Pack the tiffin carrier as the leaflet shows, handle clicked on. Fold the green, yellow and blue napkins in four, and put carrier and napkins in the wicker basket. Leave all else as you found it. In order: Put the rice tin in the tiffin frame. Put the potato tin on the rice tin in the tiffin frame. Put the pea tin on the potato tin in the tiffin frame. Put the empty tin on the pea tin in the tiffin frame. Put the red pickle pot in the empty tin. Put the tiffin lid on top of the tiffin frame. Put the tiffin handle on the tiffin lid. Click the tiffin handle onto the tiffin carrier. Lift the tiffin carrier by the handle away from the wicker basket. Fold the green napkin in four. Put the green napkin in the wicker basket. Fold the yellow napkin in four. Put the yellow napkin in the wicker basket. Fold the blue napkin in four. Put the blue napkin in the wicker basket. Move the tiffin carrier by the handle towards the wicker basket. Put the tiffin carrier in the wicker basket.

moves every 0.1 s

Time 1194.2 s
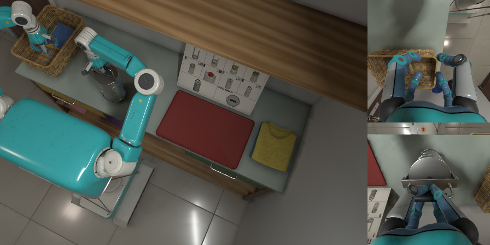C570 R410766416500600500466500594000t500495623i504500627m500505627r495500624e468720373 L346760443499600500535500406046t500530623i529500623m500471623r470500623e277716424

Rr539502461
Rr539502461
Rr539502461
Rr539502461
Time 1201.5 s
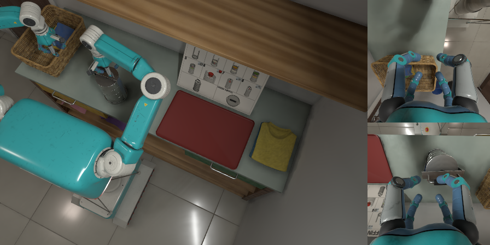C570 R419758411500600500465500594046t500470623i530500623m500530624r470500623e476717368 L358757438500600500535500406046t500530623i529500623m500471623r470500623e287712427

R520497487 L517498492
R520497486 L517498492
R520497486 L517498492
R520497487 L517498493
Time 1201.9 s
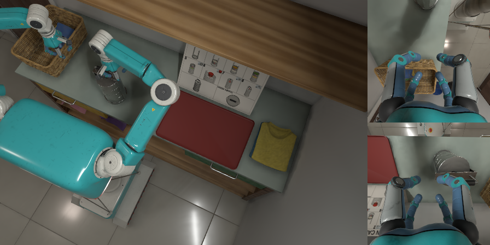C570 R428757405501600500465500594046t500470623i530500623m500530624r470500623e484717362 L366757435500600500535500406046t500530623i529500623m500471623r470500623e294711429

R520497487 L517498493
R520497487 L517498492e516494500
R520497487 L517497492
R520498486 L516498493
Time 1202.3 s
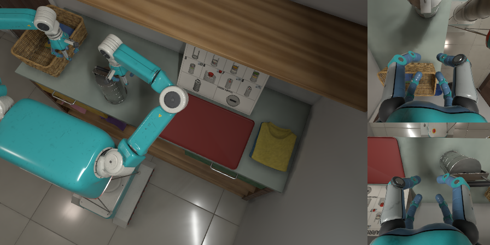C570 R437757400500600500465500594046t500470623i530500623m500530624r470500623e492718355 L373757432500600500535500406046t500530623i529500623m500471623r470500623e301709430

R519499486e516499481 L517499493
R518500485 L517499493
R518501484 L516499493501499500500
R518503484500500501500 L515500493
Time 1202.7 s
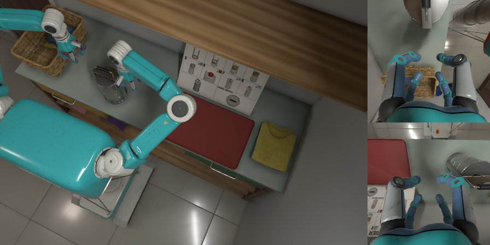C570 R446757394501600500465500594046t500470623i530500623m500530624r470500623e498719347 L381757429500600500535500406046t500530623i529500623m500471623r470500623e308707430

R517503484 L515500493
R517502484 L516500493
R517502484 L516500493
R518502483 L516500493500499500500
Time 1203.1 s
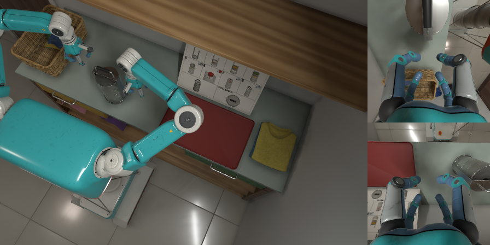C570 R453759387500600501465499594046t500470623i530500623m500530624r470500623e504721338 L388757426500600500536500407046t500530623i529500623m500471623r470500623e316707430

R518502483 L516500493
R518502484 L516500493
R517502484 L516500493
R517503484 L516500493500499499500
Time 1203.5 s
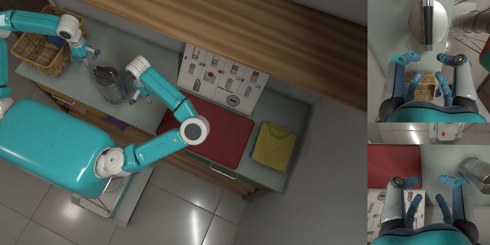C570 R461761380500600501465499594046t500470623i530500623m500530624r470500623e509723328 L395758424500600500536500407046t500530623i529500623m500471623r470500623e323707429

R518502484 L516500492e515497496
R518502484 L515500493
R517502483 L515500493
R517503484 L516500493500499500500
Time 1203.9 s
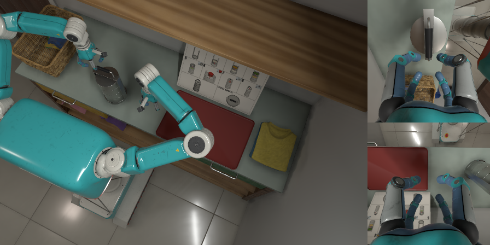C570 R469762373500600501465499594046t500470623i530500623m500530624r470500623e512724317 L402759421500600500537500407046t500530623i529500623m500471623r470500623e330707428

R517502485 L516500493
R516502486 L514500494
R513501488 L511499495
R509500491 L508499496
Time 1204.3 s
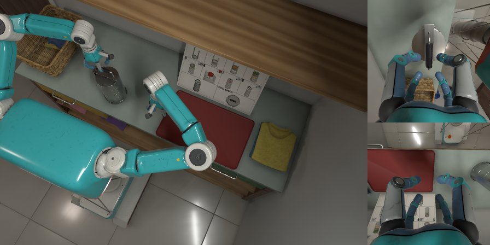C570 R475764367500600501465499594046t500470623i530500623m500530624r470500623e513726307 L408759418500600500538500407046t500530623i529500623m500471623r470500623e336707426

R506500493 L505499497
hold
L500499499
hold
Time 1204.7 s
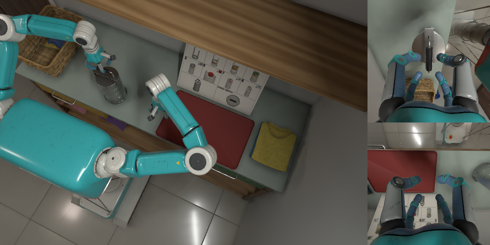C570 R477764366500600500465499594046t500470623i530500623m500530624r470500623e513726304 L409759418500600500538500407046t500530623i529500623m500471623r470500623e337707426

hold
L500501499
L499502499
L498505500
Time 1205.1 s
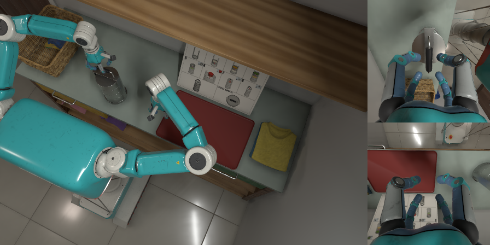C570 R477764366500600500465500594046t500470623i530500623m500530624r470500623e513726304 L409760418500600500538500407046t500530623i529500623m500471623r470500623e337707426

L498507500
L498508499
R500499499 L498508499500500501500
L499509499
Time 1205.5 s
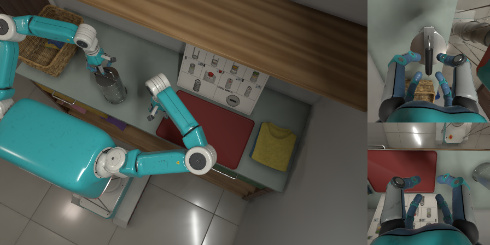C570 R477764366500600500465500594046t500470623i530500623m500530624r470500623e513726304 L409764418500600500538500407046t500530623i529500623m500471623r470500623e337709427

L500510499
L500510499
L500510499
L499509499
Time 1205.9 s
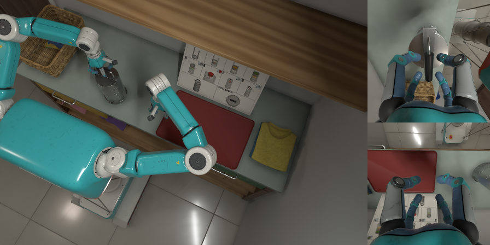C570 R477764366500600500465500594046t500470623i530500623m500530624r470500623e513726304 L409769418499600500538500407046t500530623i529500623m500471623r470500623e338711428

L499509499
L500508500e500501500
L500507500
L500504499
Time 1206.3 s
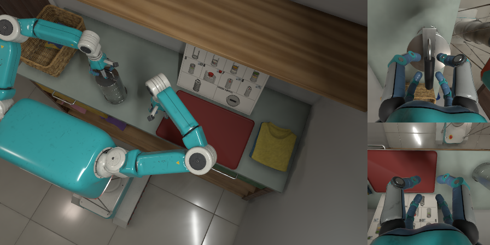C570 R477764366500600500465500594046t500470623i530500623m500530624r470500623e513726304 L409773418499600500538500407046t500530623i529500623m500471623r470500623e338712428

L499502499
L499501499
hold
hold
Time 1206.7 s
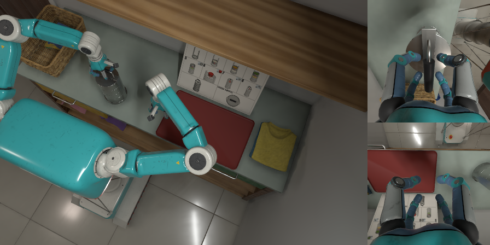C570 R477764366500600500465499594046t500470623i530500623m500530624r470500623e513726304 L409774418499600500538500407046t500530623i529500623m500471623r470500623e338712429

hold
Lt500494500i495500500m500504500r504500500
hold
Lt500494500i495500500m500504500r505500500
Lt500494500i495500500m500504500r505500500
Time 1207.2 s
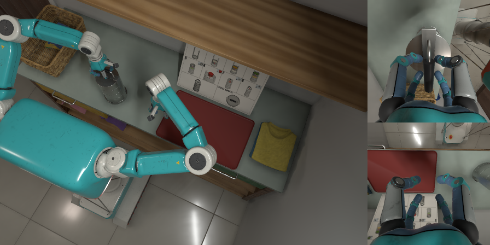C570 R477764366500600500465500594046t500470623i530500623m500530624r470500623e513726304 L409774418499600500538500407036t500524623i525500623m500474623r474500623e338712429

Lt500494500i495500500m500504500r505500500
Lt500494500i495500500m500504500r505500500
Lt500494500i495500500m500504500r505500500
Lt500494500i495500500m500504500r505500500
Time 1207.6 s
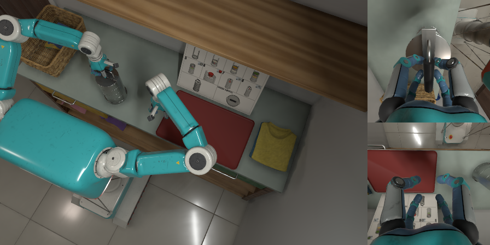C570 R477764366500600500465500594046t500470623i530500623m500530624r470500623e513726304 L409774418499600500538500407024t500517623i520500623m500479623r480500623e338712429

Lt500494500i495500500m500504500r505500500
Lt500494500i494500500m500505500r505500500
Lt500494500i494500500m500505500r505500500
Lt500494500i494500500m500505500r505500500
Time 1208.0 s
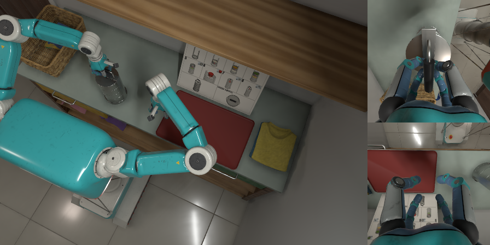C570 R477764366500600500465500594046t500470623i530500623m500530624r470500623e513726304 L409774418499600500538500407012t500509624i514500624m500484623r485500623e338712429

Lt500494500i494500500m500505500r505500500
Lt500494500i494500500m500505500r505500500
Li494500500m500505500r505500500
Lt500497499i493500499m500505500r506500500
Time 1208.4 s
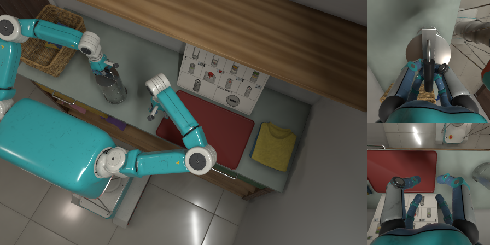C570 R477764366500600500465500594046t500470623i530500623m500530624r470500623e513726304 L409774418499600500538500407002t500505624i509500625m500489623r489500624e338712429

Li493500499m500505500r506500500
Lm500505500r507500499
Li494500498m500506500
Lt500496498i493500496m500503498r506500497
Lt500494497i489500494m500506496r509500495
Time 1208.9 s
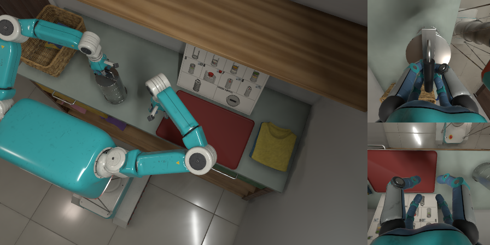C570 R477764366500600500465500594046t500470623i530500623m500530624r470500623e513726304 L409774418499600500538500407000t500505624i508500625m500493624r492500625e338712429

Li490500495m500505496
Li489500495m500506497r509500495
Li490500495
L500498500501500499500t500495497
hold
L499499499502500499500i491500495r508500496
